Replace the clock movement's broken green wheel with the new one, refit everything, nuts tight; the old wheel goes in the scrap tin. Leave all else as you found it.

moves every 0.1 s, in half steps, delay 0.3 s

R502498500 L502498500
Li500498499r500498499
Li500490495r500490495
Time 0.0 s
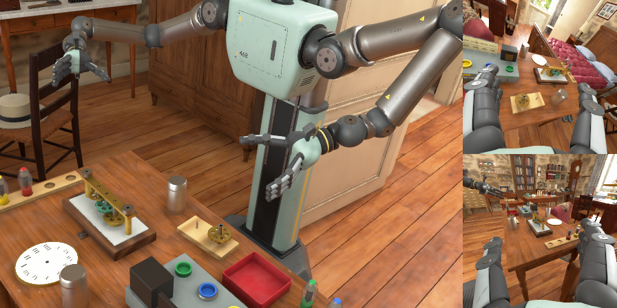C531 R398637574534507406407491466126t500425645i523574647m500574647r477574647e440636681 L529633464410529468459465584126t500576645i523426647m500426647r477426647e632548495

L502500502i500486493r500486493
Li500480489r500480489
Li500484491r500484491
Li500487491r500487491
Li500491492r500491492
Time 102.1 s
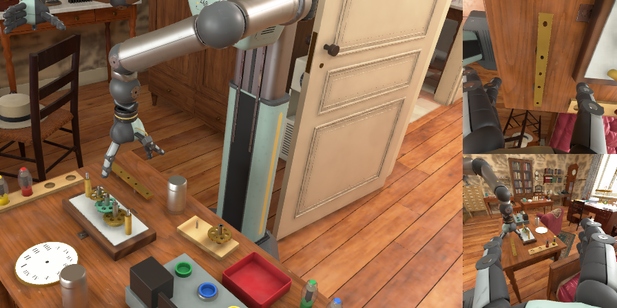C531 R364603582534507406406491466126t500425645i523574647m500574647r477574647e407602690 L444673515501600503429503429126t500575646i523400632m500427647r477399630e501562487

L500482458518404513500t500490499m500511499
L500482458523402512500t500491499m500511499
L498480459527404508500t500492500m500510500
L498482459531404507500t500494500m500510500e570524480
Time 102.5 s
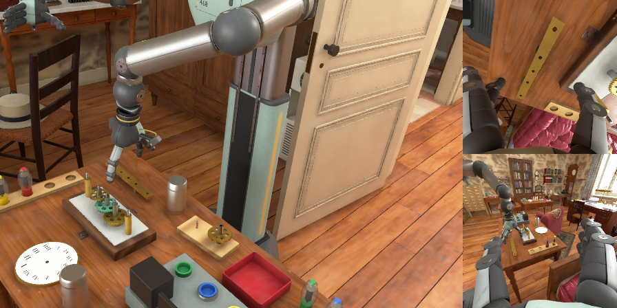C531 R364603582534507406406491466126t500425645i523574647m500574647r477574647e407602690 L444671509491599509469506405114t500567646i523401632m500435647r477399630e510564482

L498482457534402505500t500494500m500511500
L500482460538408502500t500493500m500512500
L500484458542408500500t500492499m500512500
L500484458547410499500t500492499m500512500
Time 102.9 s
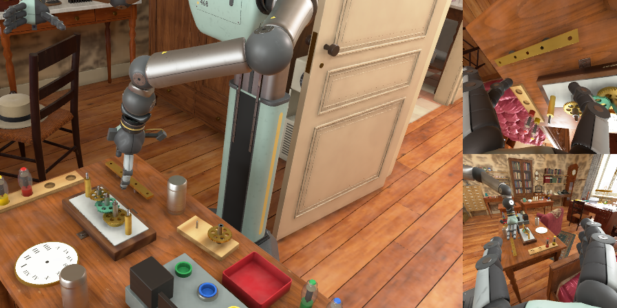C531 R364603582534507406406491466126t500425645i523574647m500574647r477574647e407602690 L443667500475595517539526412093t500559645i523401632m500448647r477399630e527570476

L500486458551410498500t500491500m500512500e549526499
L498486457551416496500t500491500m500512500e540522502
L499488455555416494500t500491500m500512500e536526503
L500490458560418491500t500491500m500510500
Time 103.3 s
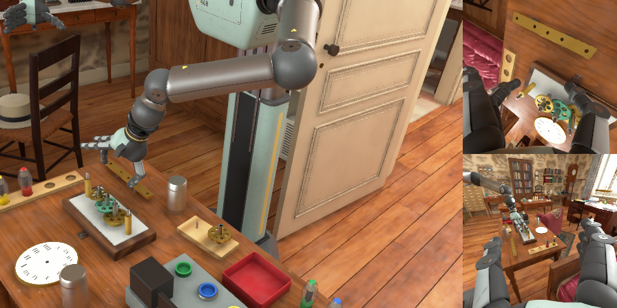C531 R364603582534507406406491466126t500425645i523574647m500574647r477574647e407601690 L442664492461588525583546468071t500551645i523401632m500462646r477399630e541576475

L498492459562422491500t500491500m500505500
L500494460560430491500t500490500m500504500
L501496466554440490500t500489500
L500496474544454492500t500488500
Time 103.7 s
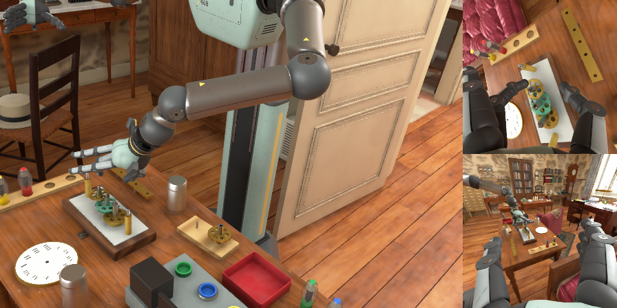C531 R364603582534507406406491466126t500425645i523574647m500574647r477574647e407601690 L441661483447579532583539541049t500541645i523401632m500474647r477399630e549581475

L499498482533468495500t500498499m500504499r500499499
L500498488523478495500t500492498i500499499m500514496r500501501
L501500492517486496500t500498500i500497497m500499500r500499499
L501498496508492499500t500496500m500497501
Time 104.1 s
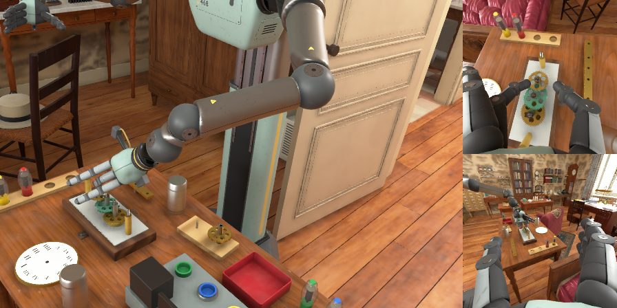C531 R364603582534507406406491466126t500425645i523574647m500574647r477574647e407601690 L440660476438570536558510580035t500530645i523401632m500477646r477399630e553587477

L502498498t500500501m500496501
L502498500500498500500t500498501m500496501r500498498
hold
Lt500498500
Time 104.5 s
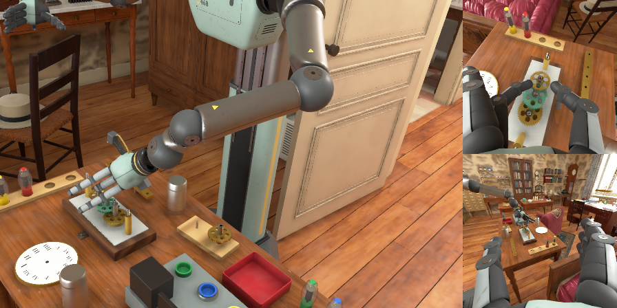C531 R364603582534507406406491466126t500425645i523574647m500574647r477574647e407601690 L439660474436567537551500586030t500527644i523402633m500479646r477399631e553589478

Lm500499500r500497497
hold
hold
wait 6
L491518509t500497500i500496496m500502500r500498498
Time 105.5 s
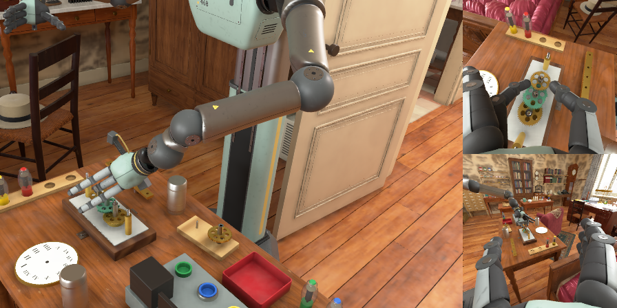C531 R364603582534507406406491466126t500425645i523574647m500574647r477574647e407601690 L439660474436567537550500587030t500525645i523402633m500477646r477399631e553589478

L481536515t500495499i500497497m500506499r500499499
L481538517t500499500i500496496m500501500r500498498
L486526510500500500500t500497500m500503500
L493518507t500496499i500496496m500506499r500498498
L497508506t500499500i500495496m500500501r500497497
L500504502t500497499m500505499r500497498
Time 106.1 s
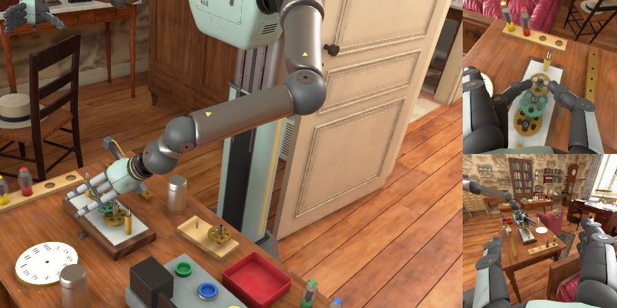C531 R364603582534507406406491466126t500425645i523574647m500574647r477574647e407601690 L436666476436567537550500586024t500522645i523402633m500480646r477400632e549593479

Lt500500501i500497498m500498501r500496496
Li500497497r500497497
hold
hold
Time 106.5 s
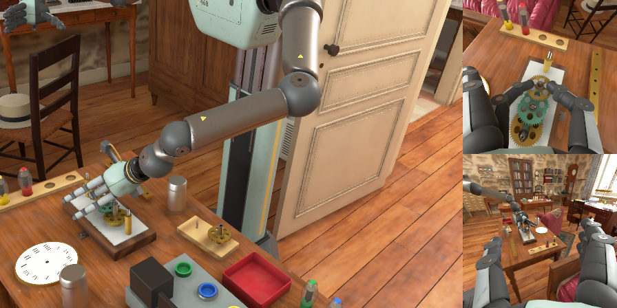C531 R364603582534507406406491466126t500425645i523574647m500574647r477574647e407601690 L434669477436567537550500586019t500520644i523400631m500483646r477400631e547594480

hold
L504498503
Lt500498500m500502500
L504498501t500494500m500505500
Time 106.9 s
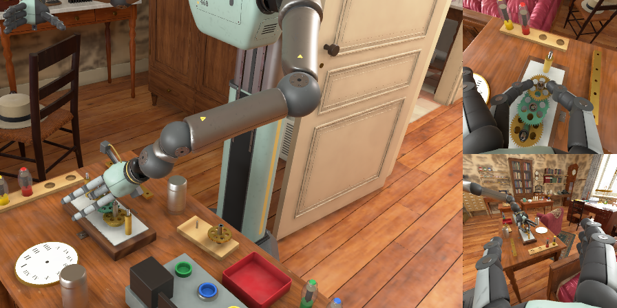C531 R364603582534507406406491466126t500425645i523574647m500574647r477574647e407601690 L434669477436567537550500586021t500520645i523398629m500482647r477397629e547594480

hold
Lt500499500m500505500
Lm500502500
Lt500494498i500501501m500505498r500501501
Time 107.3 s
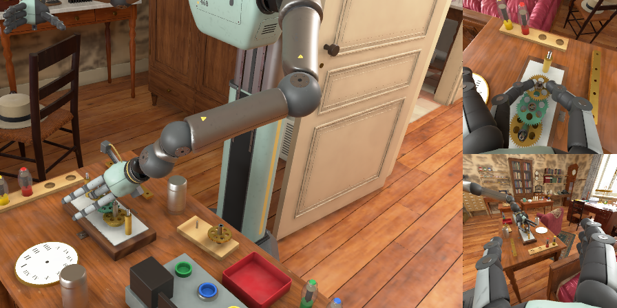C531 R364603582534507406406491466126t500425645i523574647m500574647r477574647e407601690 L435669478436567537550500586017t500519646i523397629m500484647r477397629e547594480

Lt500490497i500505504m500510496r500505504
Lt500488495i500506505m500513494r500506505
Li500506505r500506505
L502494498i500506505r500506505
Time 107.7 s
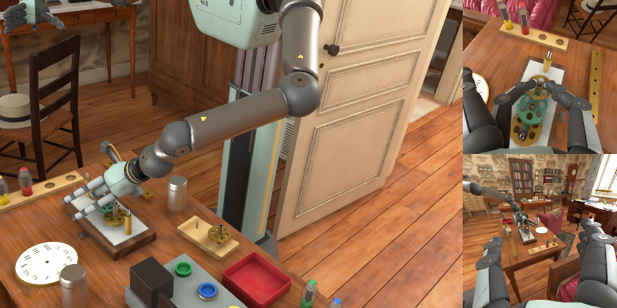C531 R364603582534507406406491466126t500425645i523574647m500574647r477574647e407601690 L435669478436567537550500586015t500519646i523398629m500486647r477398629e547594480

L502488498i500506505r500506505e497490495
L502476498i500507505r500507505e501482492
L502462498t500488496i500507504r500507504e505484493
L502450498i500507504r500507504e507482493
